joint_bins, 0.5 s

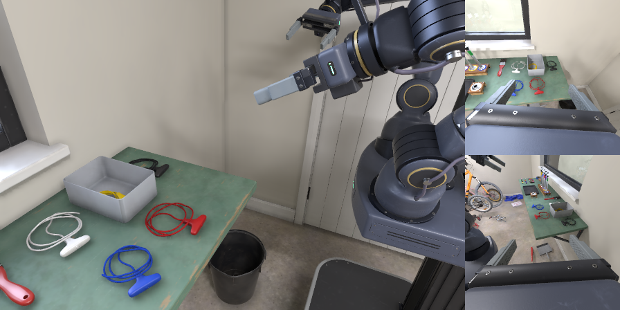R joints 4 -2 0 102 43 70 81, 413 -132 1210, 26 84 -47, 97 -24 10, 110. L joints 10 -33 -23 106 18 54 119, 324 419 1239, 85 -14 -51, -17 -98 -2, 110. Torso joints 507. Camera 194 896 1402, 35 -78 -51, -91 -42 1

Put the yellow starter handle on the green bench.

128 128 128 128 128 128 128 255 132 188 147 126 120 82 137 228 128
